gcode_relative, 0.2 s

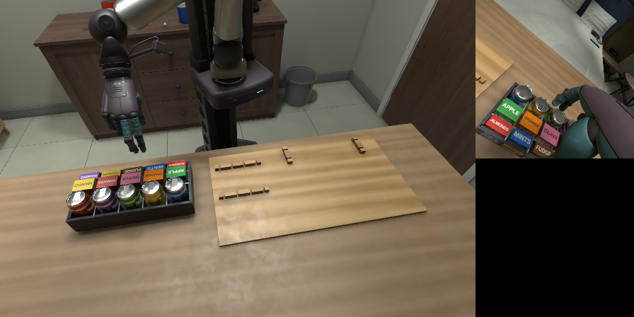R 369 -406 197, 1 0 -100, 94 -33 1, 86, tips 15 -4 124, 24 97 126, 6 97 126, -10 41 65, -21 39 59. Base. Camera 905 -419 623, -59 31 -74, 49 87 -3

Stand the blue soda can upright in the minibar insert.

G91 G1 X-10.5 Y-2.6 Z2.2 A0.0 B0.0 C0.0 S86.3
